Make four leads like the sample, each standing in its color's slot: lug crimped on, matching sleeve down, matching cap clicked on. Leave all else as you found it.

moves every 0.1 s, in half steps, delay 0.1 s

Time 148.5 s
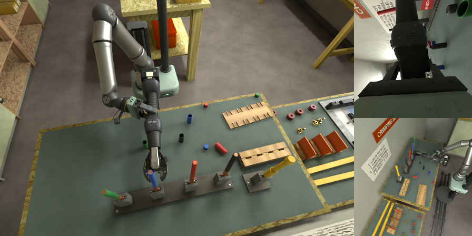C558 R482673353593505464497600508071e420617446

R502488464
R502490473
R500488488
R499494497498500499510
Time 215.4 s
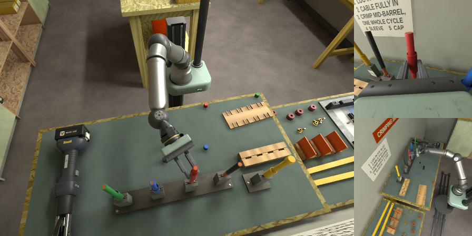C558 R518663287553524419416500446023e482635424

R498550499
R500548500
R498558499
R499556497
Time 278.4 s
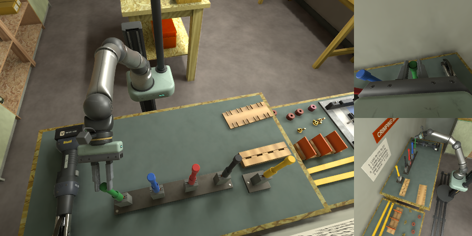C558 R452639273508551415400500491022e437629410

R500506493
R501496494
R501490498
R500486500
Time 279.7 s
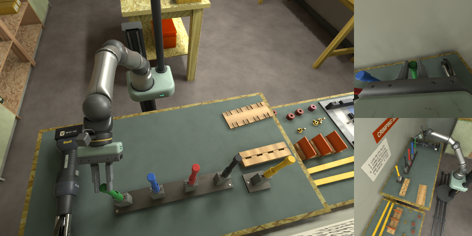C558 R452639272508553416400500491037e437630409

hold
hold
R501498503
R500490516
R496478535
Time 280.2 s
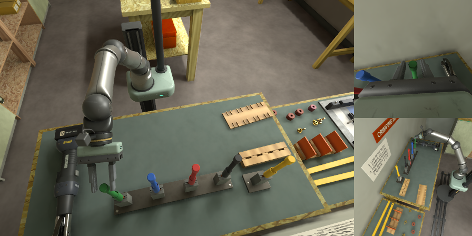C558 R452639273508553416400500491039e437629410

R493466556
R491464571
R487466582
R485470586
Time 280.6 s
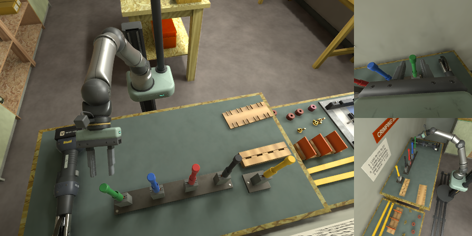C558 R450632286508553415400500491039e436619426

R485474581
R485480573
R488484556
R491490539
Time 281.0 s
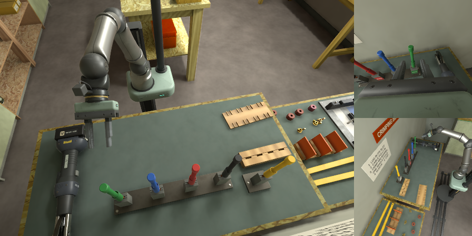C558 R446626303508553415400500491039e437612443

R497496517
hold
hold
R500502500
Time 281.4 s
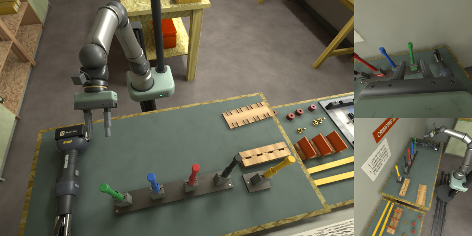C558 R446625307508553416400500491039e438611445

hold
hold
hold
hold
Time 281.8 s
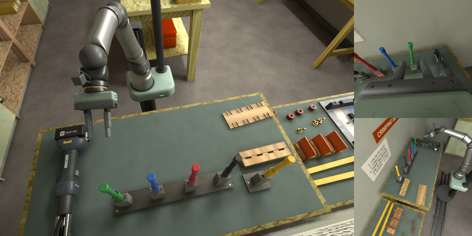C558 R446625307508553416400500491039e438611445

hold
hold
hold
hold
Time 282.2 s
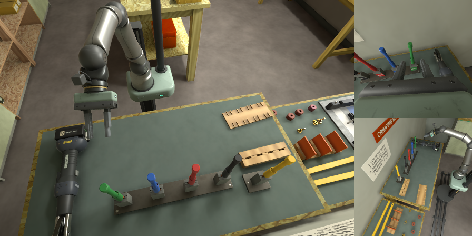C558 R446625307508553416400500491039e438611445

hold
hold
hold
hold
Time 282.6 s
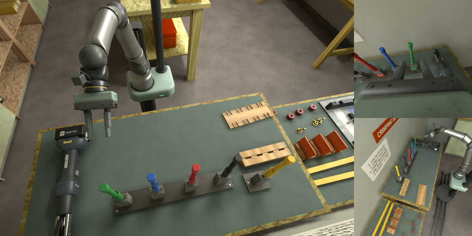C558 R446625307508553416400500491039e438611445

done
